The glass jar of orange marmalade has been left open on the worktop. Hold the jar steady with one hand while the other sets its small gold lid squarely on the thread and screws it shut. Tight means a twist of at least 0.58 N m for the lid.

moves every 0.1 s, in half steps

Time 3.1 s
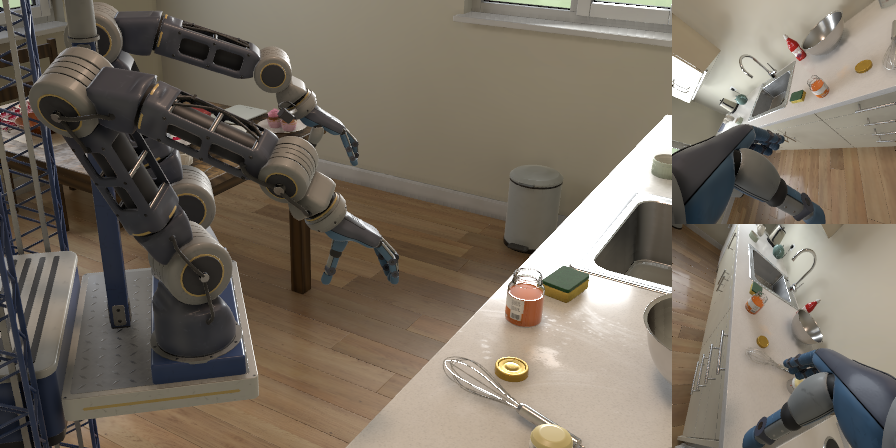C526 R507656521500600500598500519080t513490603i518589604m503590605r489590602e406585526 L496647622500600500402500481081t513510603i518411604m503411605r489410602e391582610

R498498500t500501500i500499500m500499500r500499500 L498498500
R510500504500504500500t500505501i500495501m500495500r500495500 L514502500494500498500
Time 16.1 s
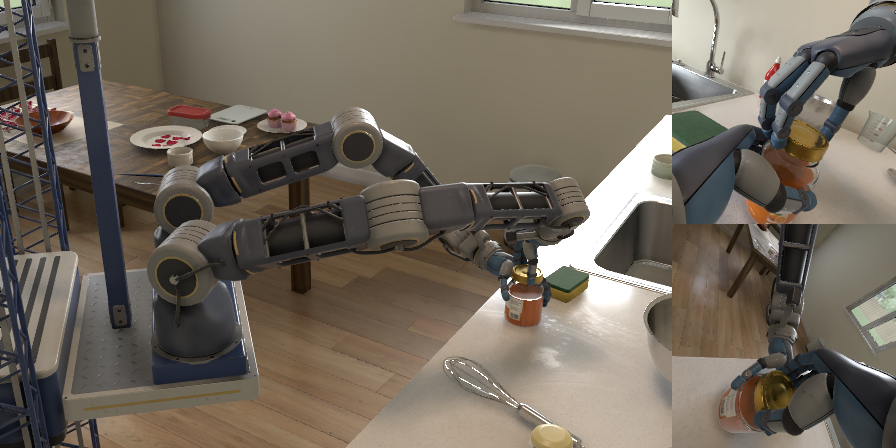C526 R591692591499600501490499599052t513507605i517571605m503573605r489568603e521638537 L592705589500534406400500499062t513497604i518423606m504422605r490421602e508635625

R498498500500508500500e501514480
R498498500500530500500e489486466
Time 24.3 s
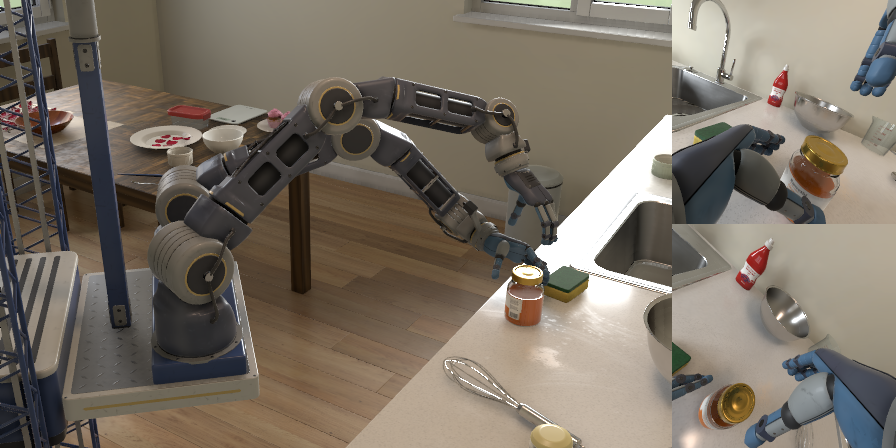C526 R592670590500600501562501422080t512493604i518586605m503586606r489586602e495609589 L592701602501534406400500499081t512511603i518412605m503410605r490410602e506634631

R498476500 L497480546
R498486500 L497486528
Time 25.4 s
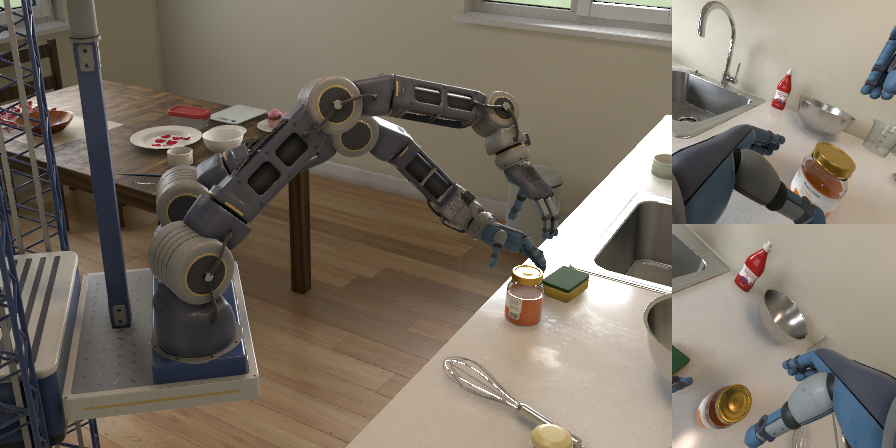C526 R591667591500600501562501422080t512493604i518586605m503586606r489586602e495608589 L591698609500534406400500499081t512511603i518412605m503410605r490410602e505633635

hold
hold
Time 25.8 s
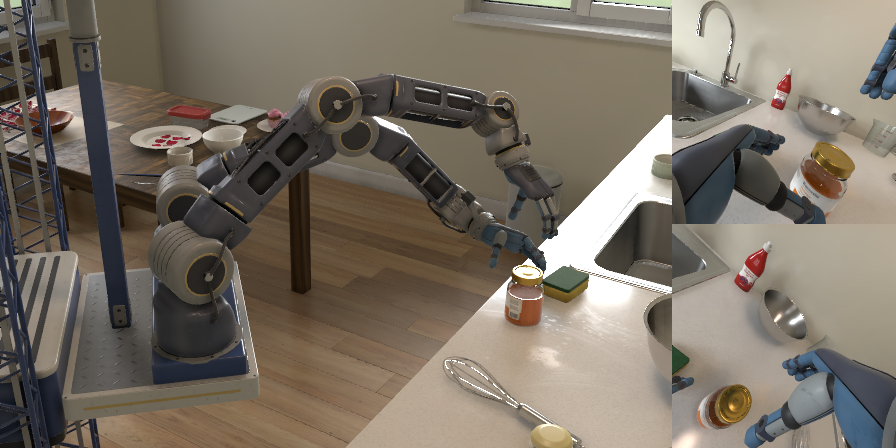C526 R592667591500600501562501422080t512493604i518586605m503586606r489586602e495608589 L591698609500534406400500499081t512511603i518412605m503410605r490410602e505633635

hold
hold
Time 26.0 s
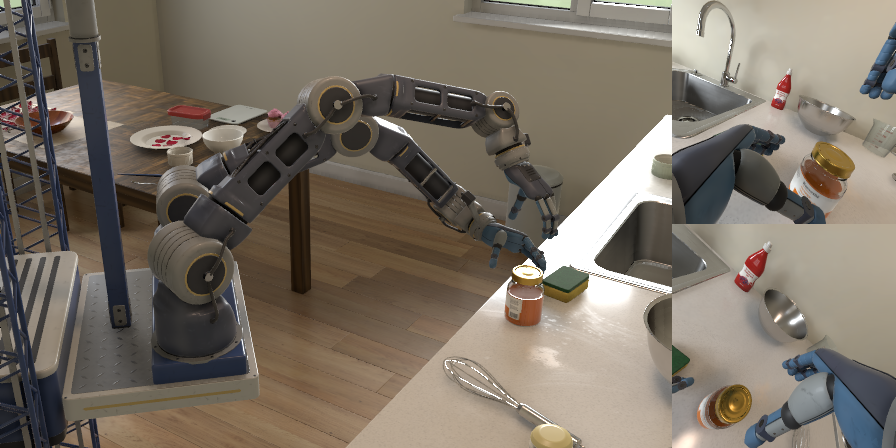C526 R592667591500600501562501422080t512493604i518586605m503586606r489586602e495608589 L591698609500534406400500499081t512511603i518412605m503410605r490410602e505633635

hold
hold
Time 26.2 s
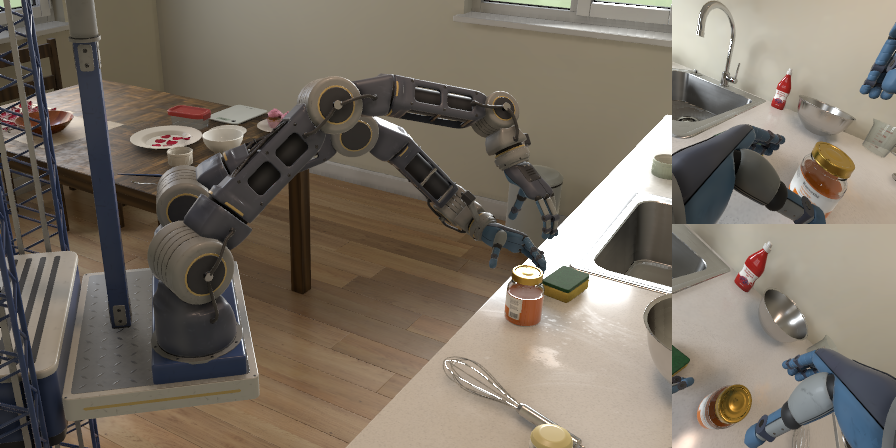C526 R592667591500600501562501422080t512493604i518586605m503586606r489586602e495609589 L591698609500534406400500499081t512511603i518412605m503410605r490410602e505633635

hold
hold
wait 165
done
